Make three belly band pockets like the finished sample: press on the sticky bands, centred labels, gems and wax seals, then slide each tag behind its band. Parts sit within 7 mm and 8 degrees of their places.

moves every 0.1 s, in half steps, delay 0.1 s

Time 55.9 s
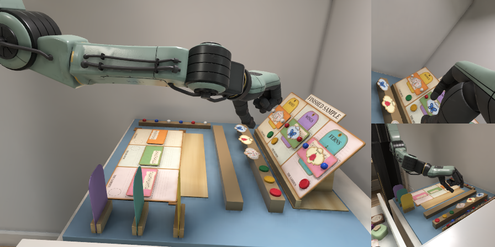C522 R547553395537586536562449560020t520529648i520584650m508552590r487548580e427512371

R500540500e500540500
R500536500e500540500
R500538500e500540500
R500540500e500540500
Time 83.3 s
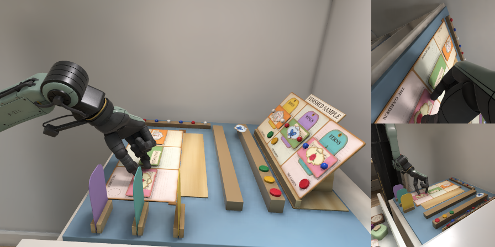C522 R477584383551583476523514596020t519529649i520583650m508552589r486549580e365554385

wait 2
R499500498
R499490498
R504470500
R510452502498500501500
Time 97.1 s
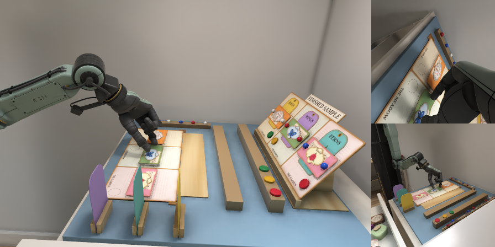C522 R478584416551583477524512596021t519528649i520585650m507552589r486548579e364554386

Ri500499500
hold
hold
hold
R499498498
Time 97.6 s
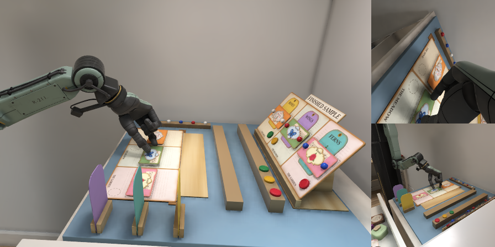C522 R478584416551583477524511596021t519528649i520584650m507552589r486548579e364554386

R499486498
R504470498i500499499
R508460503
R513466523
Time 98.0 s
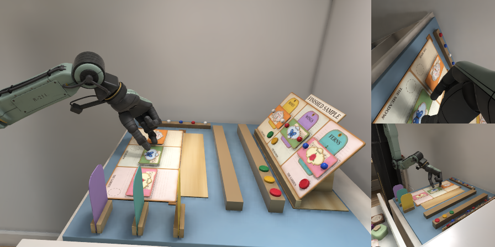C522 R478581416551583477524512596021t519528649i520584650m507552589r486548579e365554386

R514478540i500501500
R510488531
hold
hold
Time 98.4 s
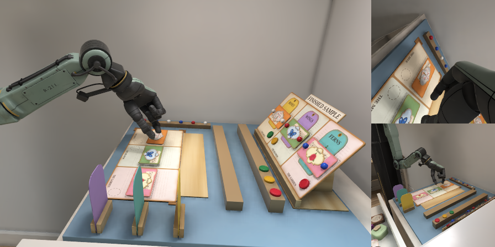C522 R480575422551583476524512596021t519528649i520584649m507553589r486548580e370554387

R499500498
hold
Rt500496501i499506502
Rt500483503i499518503
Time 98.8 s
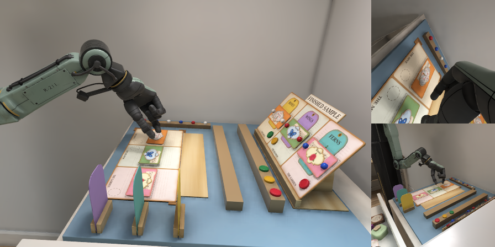C522 R480575422551583477524512596021t519528649i520584650m507553589r486548580e370554387

Rt500471501i499532500
Rt500468498i500532497
Rt500475496i500522496
hold
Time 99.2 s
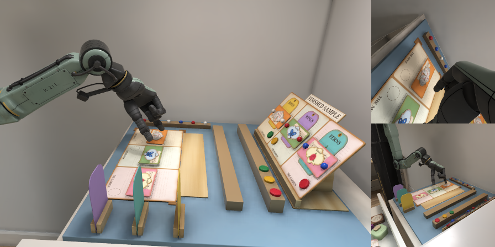C522 R480575422551583477524512596064t519501650i519616651m507553589r486548580e370554387

hold
hold
R504500518507514506500t500506501i500499500
R511500537514526511500t500510501i500495501
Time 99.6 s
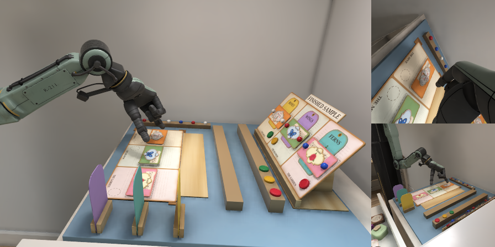C522 R480575422551583477524512596082t519487647i519625648m507553589r486548580e370554387

R514500544517530512500t500512501i500492502
R512502541518530509500t500511500i500491501
R512500541518530509500t500510500i500490500
R512500541518530511500t500510500i500490500
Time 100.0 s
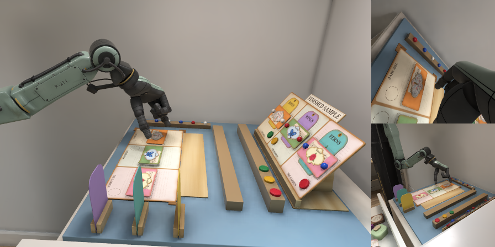C522 R482576430538589477544504590065t519501649i519616650m507553589r486548580e375553389

R512500541518530511500t500509496i500490500
R511502539517530512500t501511489i500490496
R511500539516528510500t501510484i500489490
R511500539518528509500t501506488i501490486
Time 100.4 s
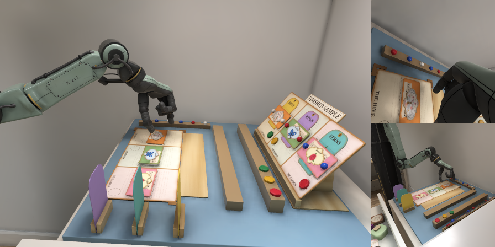C522 R484576440523596482566498575041t520516641i519600648m507553589r486548580e382552394

R512500541518530511500t502506490i503491485
R511502539517530512500t501507495i502492490
R511502539516530510500t501510497i502491496
R511502539518530509500t500509499i501490499
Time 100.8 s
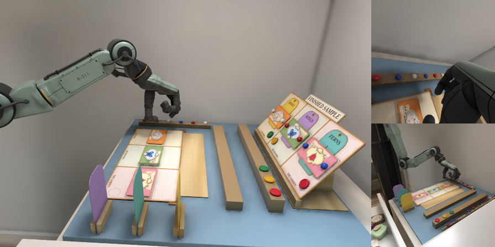C522 R486577448513599490580496560027t522524630i522588631m507553589r486548580e385551397

R511502539518528509500i501490500
R510506541515526508500i500495500
R512512550510516507500t500505500i500495500
R511514552t500497500i500498499
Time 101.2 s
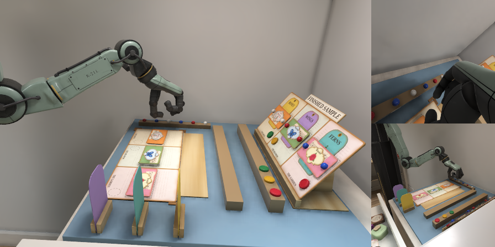C522 R488578458504600500591496541013t522533629i523578631m507552589r486548580e390549401

R507508534t501499499i501495498m501500499r500500498
Rt500499500i500499500m500500501r501500500
R500500500t500504500m500500501r500500501
R499500498t500504501
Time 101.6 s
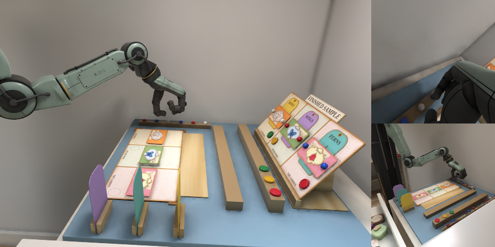C522 R490580465503600501592497539011t523533628i524574630m508552589r486549578e392548404

R498504501t500500499i500499500
R498522510t500501499i500497499m500500499r500500499
R494540516t500501500i500499500m501500500r501500500
R496536511t500500501m500501500
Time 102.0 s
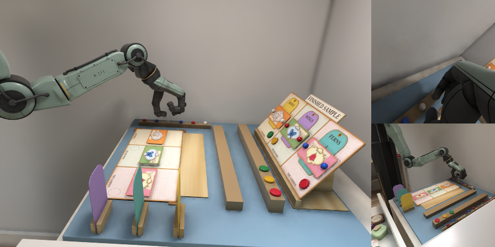C522 R490582466503600502592497539009t522535628i524574630m508552589r486549580e392548404

R498522505t500502499i500498499m500500499r500500499
R499510503t500502500i500501500m499500500r499500500
R500504500m500500501
Rm500500501r500500501
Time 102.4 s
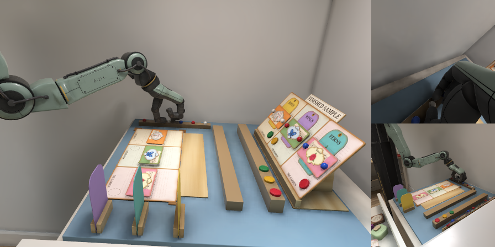C522 R489587468503600501592497539006t522537628i524573630m508552589r487549579e391548404

hold
Rt500501500i500499500
Rt500504500i501495500
Rt500505500
Ri500495500
Rt500498500i500495500
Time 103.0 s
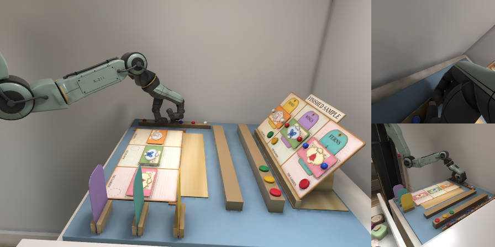C522 R489587468503600502592497539001t523541629i525570630m508553590r487548580e391548404

Rt500499499i500499499
Rt500502498i500498498m500500497r500500497
Rt500502499m500500496r500500496
Rt500503499i500497499
Rt500502500m500500496r500500496
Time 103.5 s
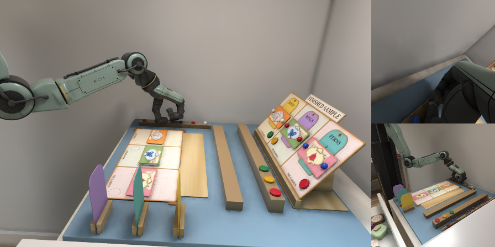C522 R489587468503600502592497539000t522542628i524569630m508553586r487549577e391548404

R500498500m500500496
R499492498m500500496r500500497
R498484496m500500497r500501498
R493470485t500503499r500501498
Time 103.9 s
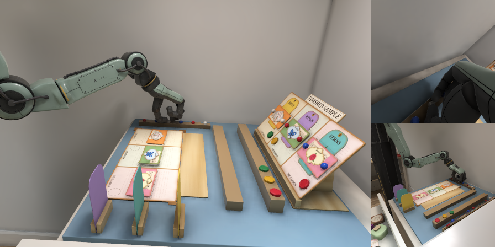C522 R489587468503600501592497539000t522542628i524569630m508553582r487549573e391548404

R486462469
R477472451500508500500
R473490442500516500500
R473510446498512501500
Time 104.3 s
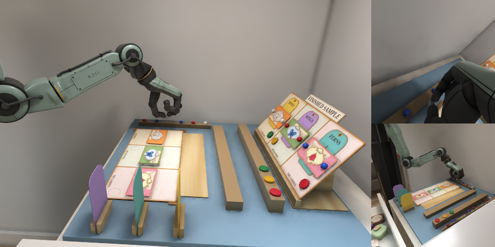C522 R486580461503600502593496537000t522542629i524568630m508553580r487550572e388549401

R481522458
R489518476
hold
hold
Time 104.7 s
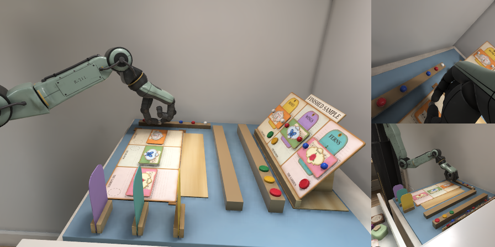C522 R482583452503600501595497532000t522542629i524568630m508553580r487550572e381552396

R501500502
R500504500
R500518500
R500534500
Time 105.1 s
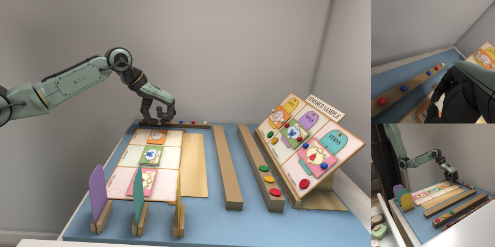C522 R482584452503600501595497532000t522542629i524568630m508553580r487550571e381552396

R500532500
R500520500
R500510500
hold
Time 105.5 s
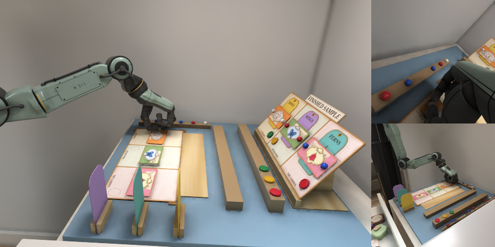C522 R482589452503600501595497532000t522542629i524568630m508553580r487550572e380552395

hold
R500502500t500502500i500498500
R500500500t500500501i500499500
R500498500t500499500i500501500
R500498500
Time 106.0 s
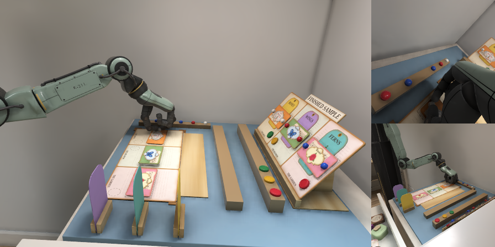C522 R482589452503600501595497532000t522541629i524568631m508553580r487550572e380552395

R500494500t500498500i500502500
R500490500t500496500i499505500m500500504r500499503
R500482500t500497500i499505500m500500506r500499506
R505474502m500500507r500499506
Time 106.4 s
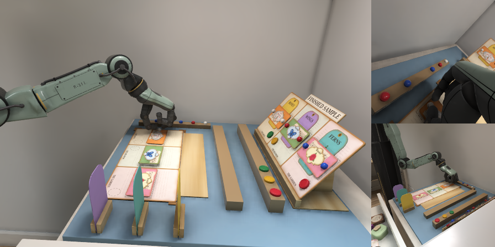C522 R482588452503600501595497532005t522539629i524572630m508552583r487549573e380552396

R528460509m500499504r500500504
R553452515m500500503r500500503
R573462519500498500500
R585480522500494500500
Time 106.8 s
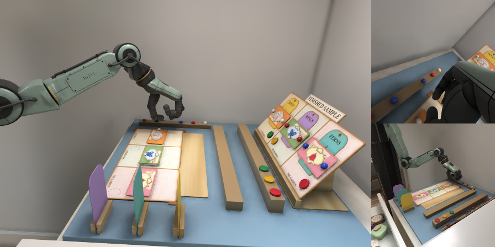C522 R490579454503600501595497532007t522537629i524575631m508552588r487548579e387550399

R591492524500492500500
R593498525502492499500
R591502524501494497500
R583506523501494497500
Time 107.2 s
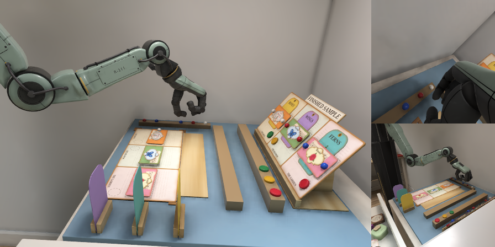C522 R512578461502600501592497538007t522537629i524575631m508552589r487548580e409540408

R571510520
R558514515
R532510507
hold
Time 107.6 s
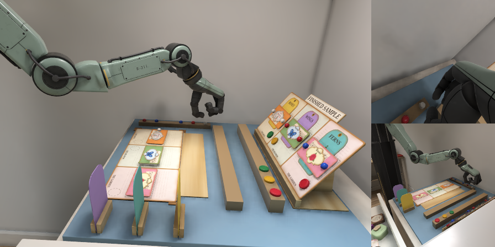C522 R524580464502600501592497540007t522537629i524575631m508552589r487548580e418533411

hold
hold
R496522511
R493542519
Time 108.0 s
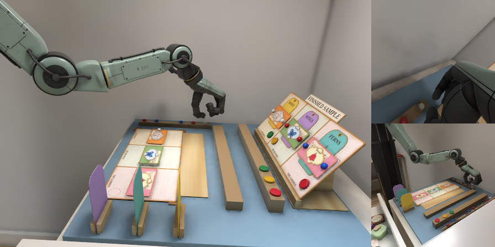C522 R524581465503600502592496539007t522537629i524575631m508552589r487548580e419533411

R495538513
R500522504500500500500
R500510500
hold
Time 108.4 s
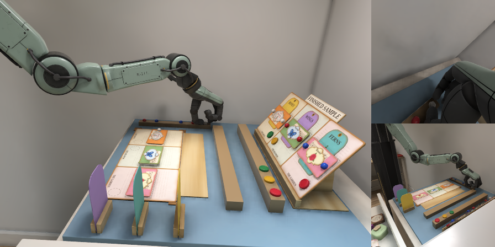C522 R524587467503600501592497539007t522537629i524575631m508552589r487548580e418533412

hold
Rt500503500i500497500
Rt500505500i500495500
hold
Rt500503500i500495500
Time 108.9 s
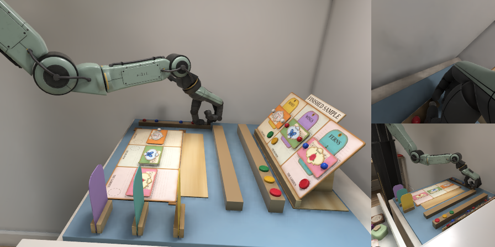C522 R523587466503600502592497539001t522541629i524571631m508552589r487548580e418533412

Rt500498500i500495500
Rt500499499i500499499
Rt501502498i501498498m500500498r500500498
Rm500500496r500500496
R497496499i500497499
R497488499t500502500i500497499m500500496r500500496
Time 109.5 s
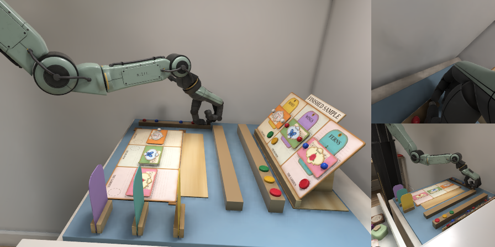C522 R524587466503600501592497539000t522541628i525569630m508552587r487548578e418533412

R489474490m500500496r500500497
R469458470t500503499m500500496r500501497
R447462452500502500500r500501498
R433476441500504500500r500501498
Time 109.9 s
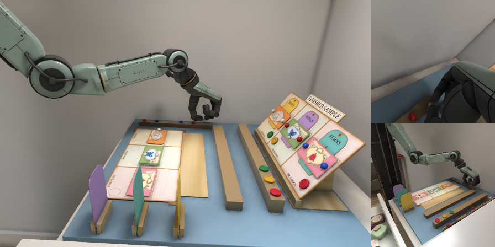C522 R519581462503600502592496539000t522541628i524568630m508552581r487549573e412538408

R426492435498504501500
R423500434499504503500
R425502433499506503500
R425500433498506501500
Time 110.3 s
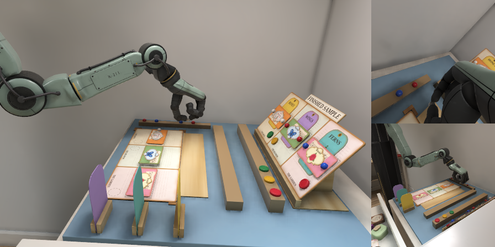C522 R503579448504600502593496536000t522541628i524568630m508552581r487550571e396547399

R426504435498506501500
R429508438499504503500
R437516445499502503500
R450524455
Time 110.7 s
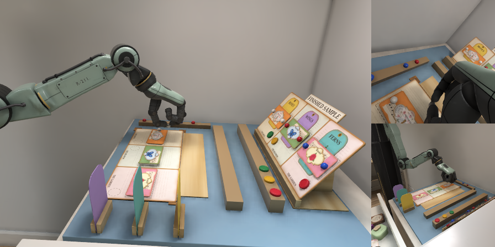C522 R489579436504600501594496533000t522541628i524568630m508552581r487550571e383551393

R466522469
R485510487
hold
hold
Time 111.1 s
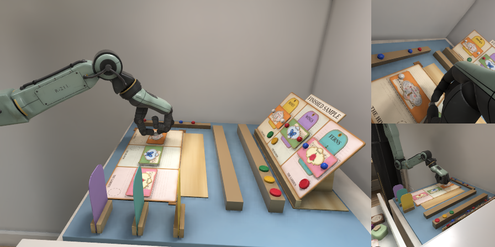C522 R481583429503600501595496532000t522541628i524568630m508552581r487550571e374553389

R503520501
R502536499
R500532500
R500520500
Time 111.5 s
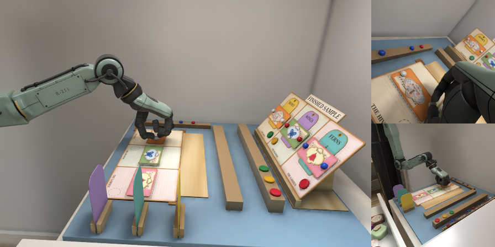C522 R481588429503600501595497532000t522541628i524568630m508552581r487550571e373553389

hold
hold
hold
R500500500t500501500i500499500
R500498500t500499500i500501500
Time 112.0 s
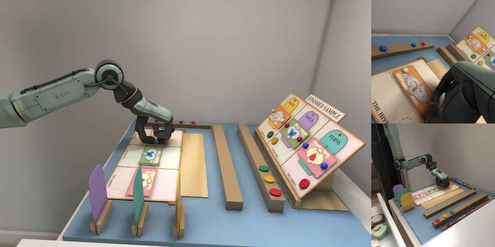C522 R481589429503600501595497532000t522541628i524568630m508552581r487550571e373553389

R500496500
R500494500t500498500i500501500
R500490500t500496500i499505500m500500503r500499503
R499480503t500497500i499505500m500500506r500499505
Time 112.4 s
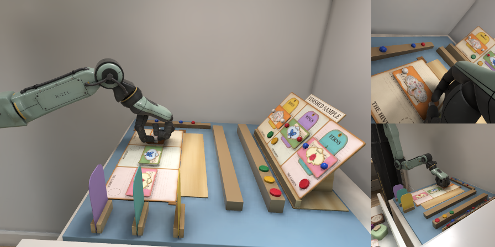C522 R481588429503600501595497532003t522539628i524570630m508552581r487549572e373553389

R498468510t500499500m500500507r500499506
R487456535r500500505
R476450562m500500503r500500503
R469466585500496500500
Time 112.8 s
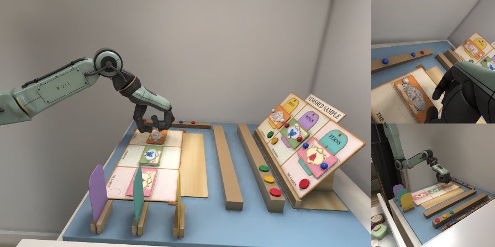C522 R479581434503600501595497532006t522538628i524574631m508552588r487549578e374553390

R465486596500492500500r500500501
R464498598501490502500
R465504596501490502500
R469512581
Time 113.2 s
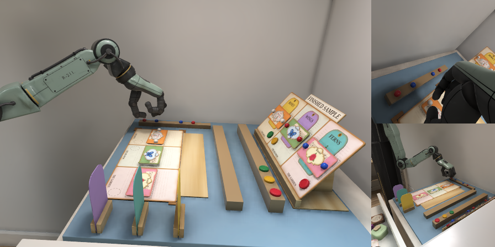C522 R471577455503600501593497537006t522538628i524574631m508552589r487549580e376553394

R476514562502498499500
R487510535
hold
hold
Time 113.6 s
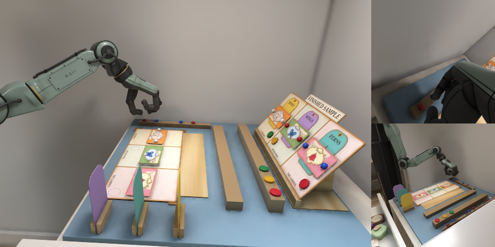C522 R467580466503600501592496539006t522538628i524574631m508552589r487549580e377552397

hold
R495520509
R491540518
R492538512
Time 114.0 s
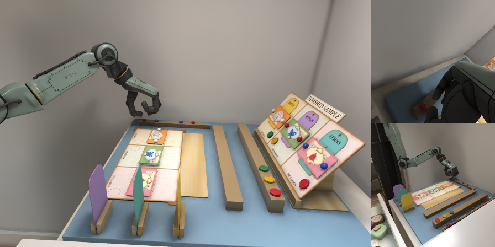C522 R466583467503600501592497539006t522538628i524574631m508552589r487549580e377552397

R497522503
R500508500
R500502500
hold
